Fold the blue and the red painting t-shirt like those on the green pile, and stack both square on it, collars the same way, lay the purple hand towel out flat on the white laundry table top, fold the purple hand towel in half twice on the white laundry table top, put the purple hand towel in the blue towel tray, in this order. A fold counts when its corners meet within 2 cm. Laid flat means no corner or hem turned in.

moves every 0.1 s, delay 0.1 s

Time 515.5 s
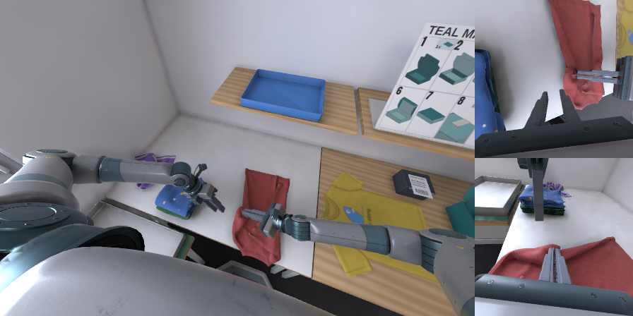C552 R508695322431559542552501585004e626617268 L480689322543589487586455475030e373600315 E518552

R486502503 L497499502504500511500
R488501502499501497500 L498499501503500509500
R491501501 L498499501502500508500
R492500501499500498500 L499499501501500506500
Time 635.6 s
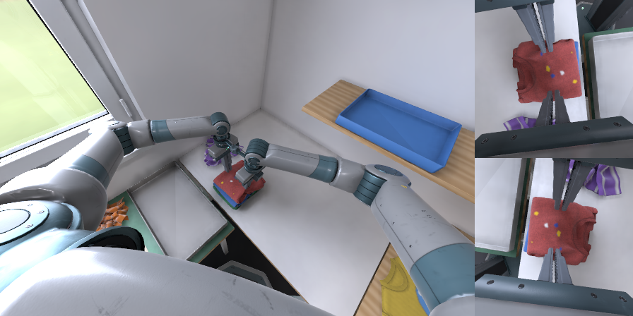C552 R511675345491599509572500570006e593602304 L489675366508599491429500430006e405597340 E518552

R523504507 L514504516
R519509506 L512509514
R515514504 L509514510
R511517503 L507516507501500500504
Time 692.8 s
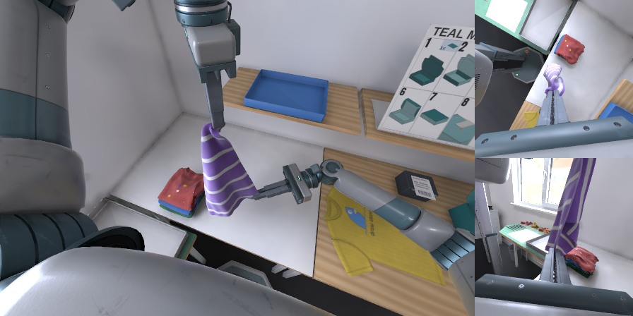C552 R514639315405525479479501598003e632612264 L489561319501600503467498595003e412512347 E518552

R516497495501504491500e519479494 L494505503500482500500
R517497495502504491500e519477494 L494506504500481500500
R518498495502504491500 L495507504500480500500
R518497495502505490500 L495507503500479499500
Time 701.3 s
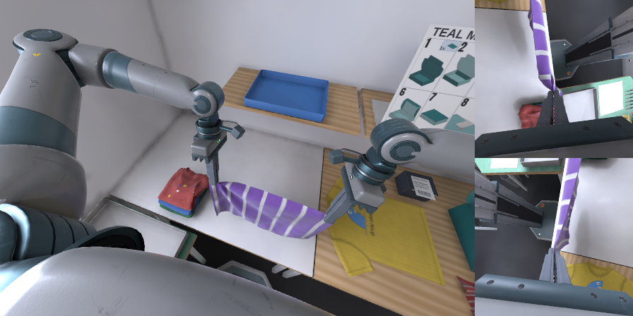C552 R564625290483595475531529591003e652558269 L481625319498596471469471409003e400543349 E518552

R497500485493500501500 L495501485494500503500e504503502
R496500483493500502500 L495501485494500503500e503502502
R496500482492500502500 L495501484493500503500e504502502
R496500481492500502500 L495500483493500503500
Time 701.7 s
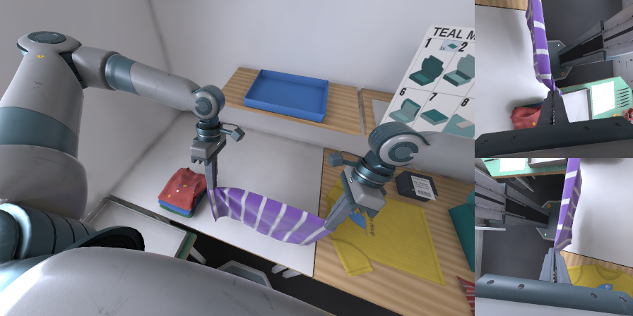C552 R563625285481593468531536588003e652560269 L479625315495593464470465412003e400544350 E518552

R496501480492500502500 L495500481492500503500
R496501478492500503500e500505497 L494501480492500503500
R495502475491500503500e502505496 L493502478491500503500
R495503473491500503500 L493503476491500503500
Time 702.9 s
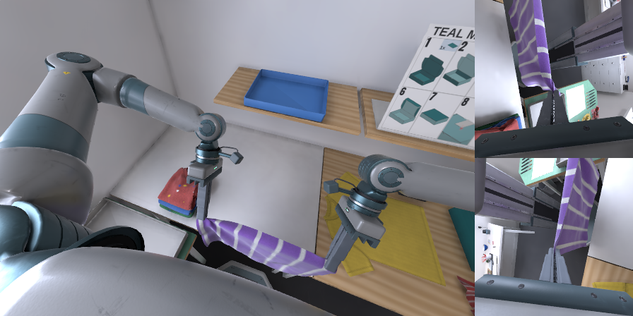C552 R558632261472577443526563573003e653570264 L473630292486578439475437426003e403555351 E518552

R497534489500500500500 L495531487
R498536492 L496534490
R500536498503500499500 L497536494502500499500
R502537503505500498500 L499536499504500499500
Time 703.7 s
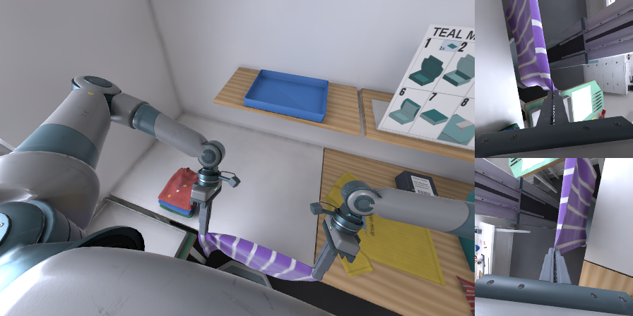C552 R558655260474580446527560576003e650583262 L472652288487579440475438425003e405569351 E518552

R507530519506500498500e496509502 L505531516506500498500
R508529521505500498500 L506529518506500498500
R509528524505500498500 L506527520505500498500e508507501
R510526526505500498500 L507526523505500498500
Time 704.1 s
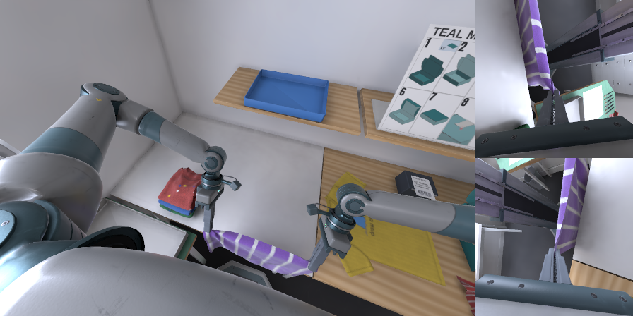C552 R560666266475584451528555579003e649586262 L474663294488583445473444422003e407573350 E518552

R510524528505500498500 L508525526505500498500
R511523528505500498500 L509524527505500499500
R511521528505500498500 L509522527505500499500
R510519527505500498500 L509520527505500499500
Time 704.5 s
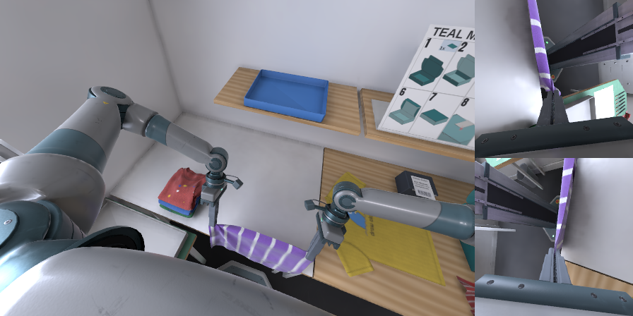C552 R563674275476586455529551581003e647588263 L477672302490585449472448419003e409576351 E518552

R510518527 L509519526505500498500
R510516526 L508518525505500498500
R510515526502500499500 L508517525
R509514526 L508516525504500499500
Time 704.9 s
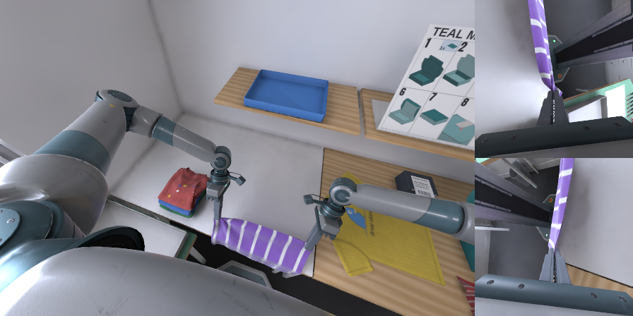C552 R566681284477588458529547583003e645590266 L480679310491588453472452417003e412578351 E518552

R509513525502500499500 L508515525504500499500
R509512525 L508514524505500499500e511502503
R509511524502499499500e491501513 L507512524505500499500
R508510523 L507511523504500499500
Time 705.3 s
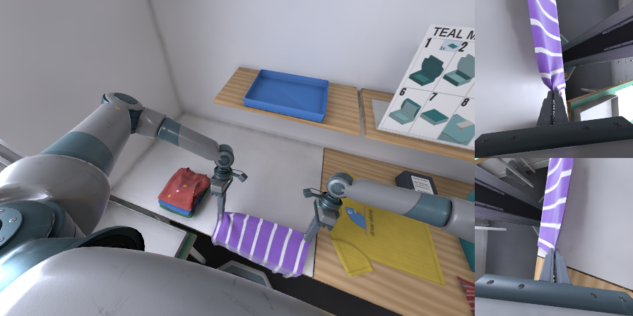C552 R569686292478588459529546584003e643592268 L482685318492589456471455415003e415580351 E518552

R508509522502500498500 L507510522504500499500
R507509521 L507510521504500499500
R507507520 L507508520
R507506518 L506507519503500499500
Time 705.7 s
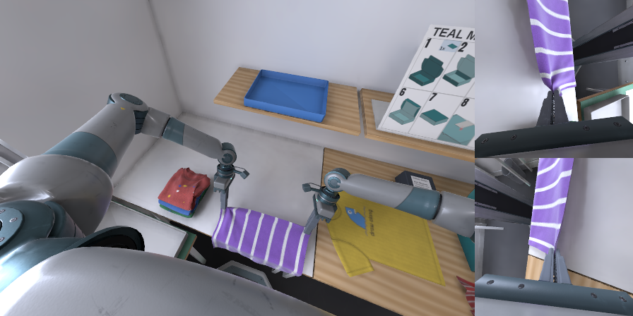C552 R572690300479589460530545584003e640593272 L485689325493591459471459414003e418581352 E518552

R507506517 L506506518504500499500
R507506516 L505506517504500498500
R506505515500500500500 L505505516505500498500
R506504515 L505505516
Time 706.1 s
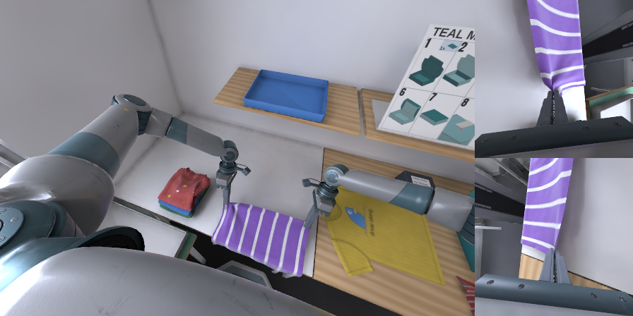C552 R574692306479589460530545584003e637594275 L487692332494592462470462412003e420582352 E518552

R505503514 L505505515504500499500
R505503513500500500500 L504504514504500499500
R505503512 L504504513504500499500
R505503511 L503503512504500499500
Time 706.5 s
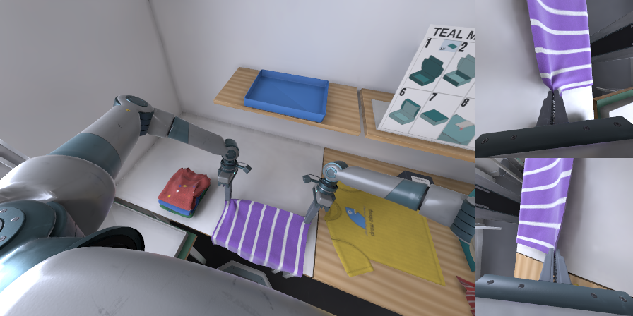C552 R576694311478589460529546584003e635595277 L489694337496594466470466411003e421583352 E518552

R504502510 L503503511504500499500
R504502510499499500500 L503502511
R504501510 L503502511503500499500e506498502
R504501509 L503501510503500499500
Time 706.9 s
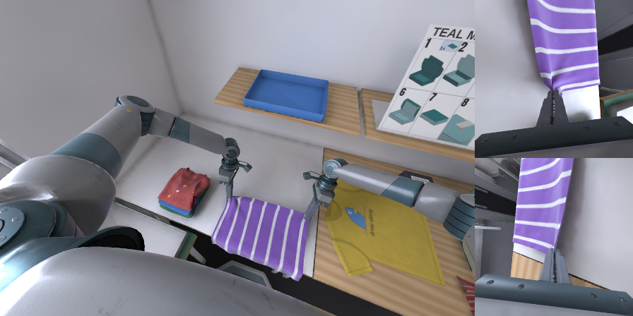C552 R577695315478588459529546584003e633595279 L490695341497595470469470410003e422583352 E518552

L502500507
hold
R501499500
hold
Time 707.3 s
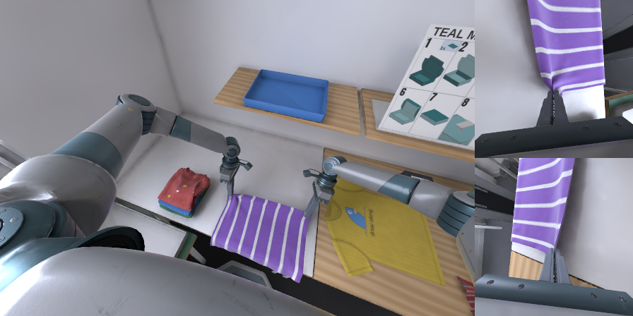C552 R578695317478588458529547583003e631596280 L491695344498596472469472409003e423582352 E518552

hold
hold
R500499500
R501500502 L500500502501500500500
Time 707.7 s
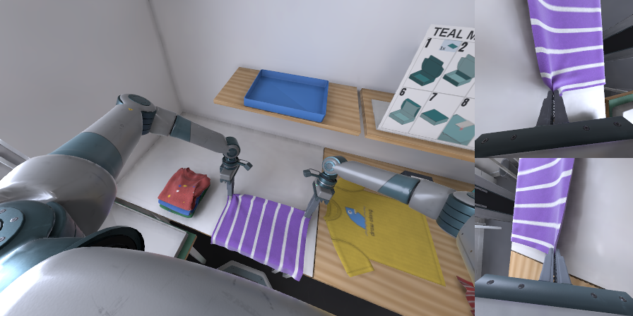C552 R578695317478588458529547584003e631596281 L491695344498596472469473409003e423582352 E518552

R502500505 L501501505502500500500
R503501507 L502501507
R503501507e493499509 L502501508502500500500
hold
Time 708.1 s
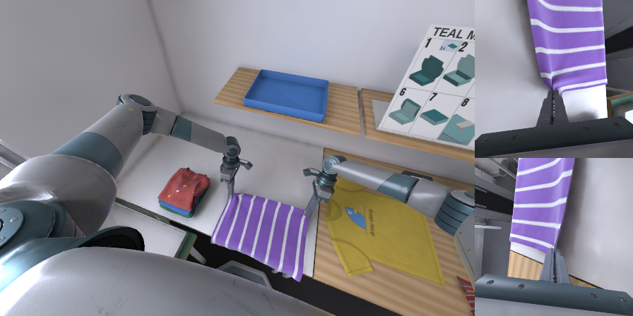C552 R578696319478588458529547584003e630596281 L492696345498596473469474409003e423583352 E518552

R501499502
hold
L499499499
hold
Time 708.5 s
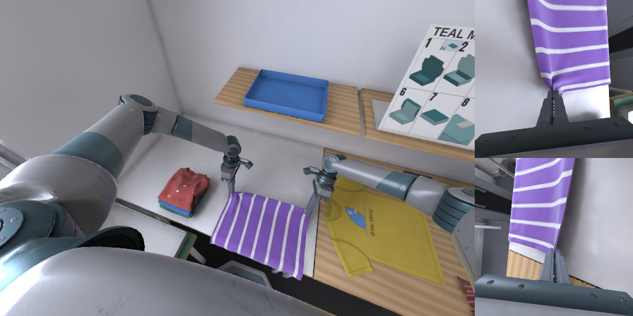C552 R579696320478588458529547584003e630595283 L492696347498596474469475408003e424583352 E518552

hold
hold
hold
hold
hold
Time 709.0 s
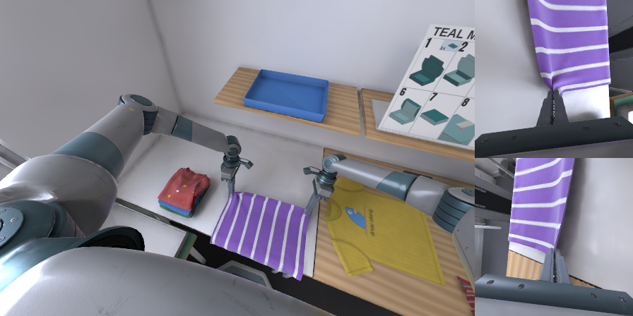C552 R579696320478588458529547584003e630595283 L492696347498596474469475408003e424583352 E518552

hold
R501500501499500500500 L500499501502500500500
R501500503 L501499503
R502499505 L502498506503500499500
R502499505499500500500 L502498507503500499500
R503499507498500500500 L503498509504500498500
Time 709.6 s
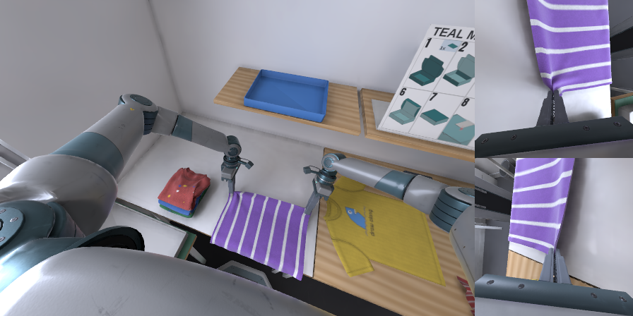C552 R579696322477588457529548583003e629596284 L493696348499597475469476408003e424582353 E518552

R503499509 L504498510505500498500
R504499512498500500500 L505498513506500498500
R504499514497500500500 L505498514507500498500
R505499516497500500500 L506499515508500498500
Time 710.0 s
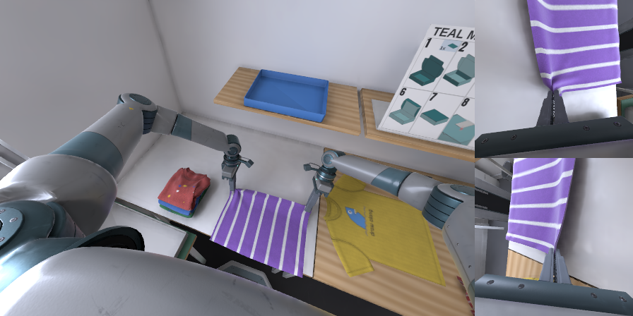C552 R580696325477586455528550582003e626596286 L494696352501598480468481407003e424582353 E518552

R505499517497500501500 L506499516509501497500
R507500518496500501500 L506500517509500497500
R507501518495500501500 L506501518509500497500
R506502516495499501500 L505504516508500497500
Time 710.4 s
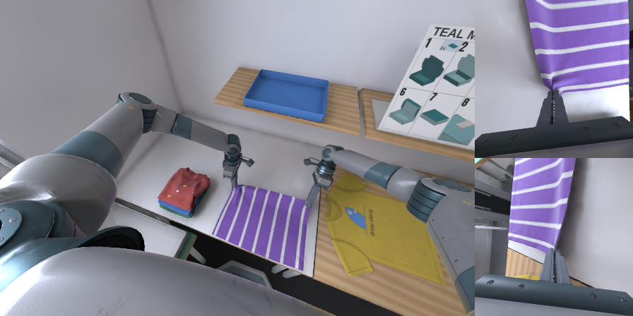C552 R582696331476584452528554579003e619598291 L496696357503599489467491406003e424581353 E518552

R505503513496499501500 L505506513508500497500e503502500
R503505509496500501500 L503508509
R502506506 L502509506
R501507503498500500500 L501510503
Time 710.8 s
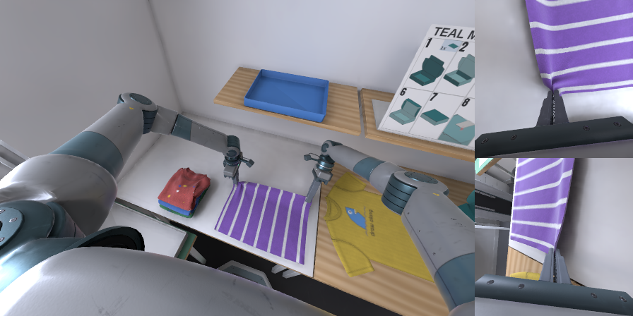C552 R584697336474581447527559576003e608600297 L498698362507600497467499406003e424582352 E518552

R501507501498499500500 L501510501
R501507499 L501510500
R500506498 L500509500
hold
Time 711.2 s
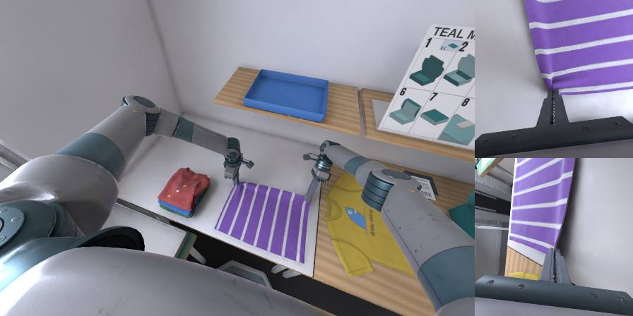C552 R584700337473579445526561575003e597603301 L498701363507600498467500405003e425584352 E518552

hold
hold
hold
hold
R499498497499500500500
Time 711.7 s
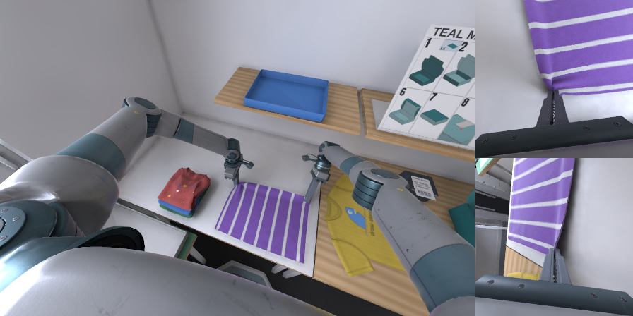C552 R585702338474579444526561575003e593604302 L498702363507600498467500405003e426585352 E518552

R499497497499500500510 L499501499
R498496496499500500506 L499499499
R497495496 L499497499
R498493496500500501504 L499494499500500501500
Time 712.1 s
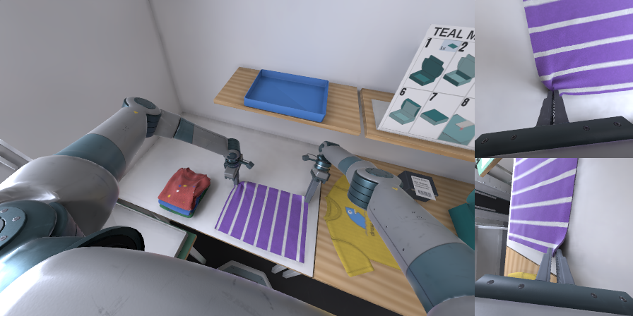C552 R584702338474578444526562574008e591605303 L498702363507600498467500405003e426585352 E518552

R498493497500500501510 L500492499
R499493498 L501491499
hold
R499496498 L500496499
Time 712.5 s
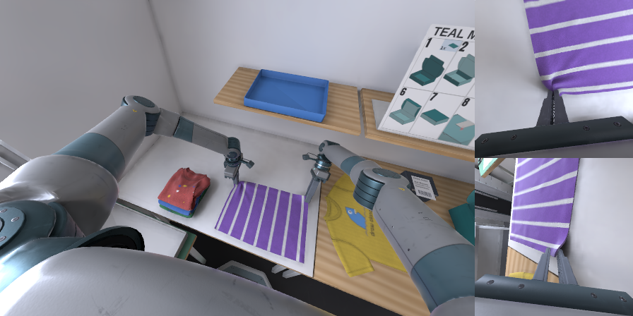C552 R584700338473578444526562574018e594604302 L498700363506600498467500405003e425584352 E518552

L499498499501500500500
hold
hold
hold
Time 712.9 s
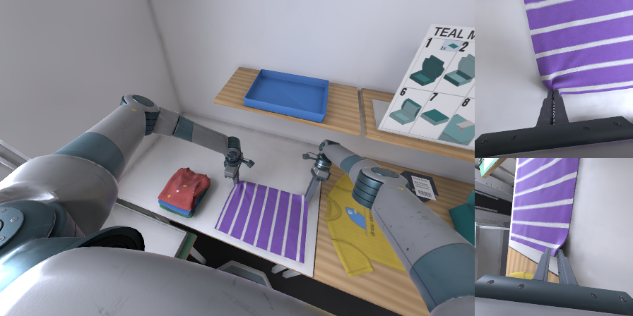C552 R584700338473578444526562574018e593603302 L498700363506600498467500406003e425583352 E518552

hold
hold
R501498499503500499503
R502497502505500498500
R504495506508500497500
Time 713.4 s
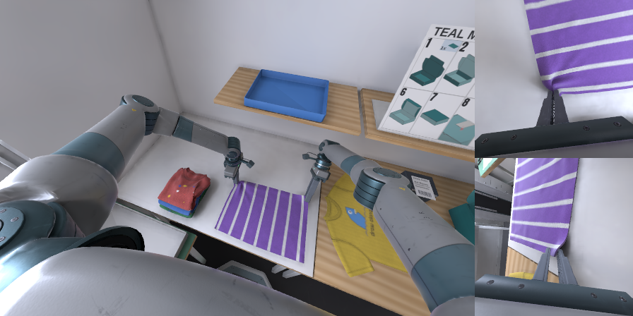C552 R584700338474579445526561575021e594603302 L498700363506600498467501406003e425583352 E518552

R504494509510500497500
R505492512513500496500e537482488
R506489515516500495503
R506485515519500494500
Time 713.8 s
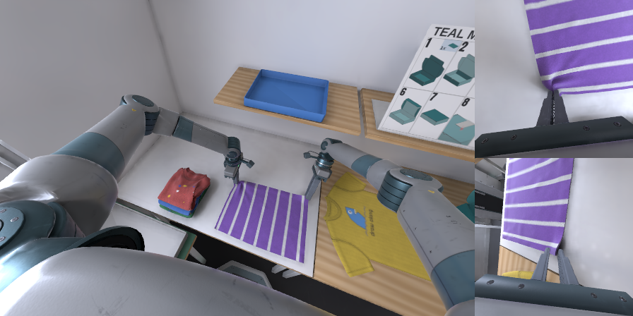C552 R586698342478586455528550582024e606599298 L498700363506600498467501406003e425583352 E518552

R505481514520501493500
R503480508520501493500
R501480503519500494503
R499483497517500495500
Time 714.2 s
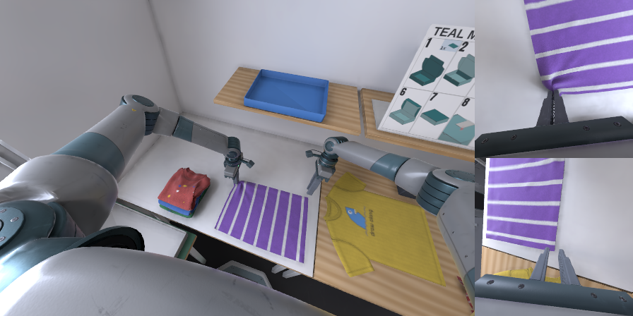C552 R587693347485596475532528591027e622591292 L498700363506600498467501406003e425583352 E518552

R497484494514500496500
R497487493511500497500e519488486
R497490493508500498500e513490491
R498494495505500499500
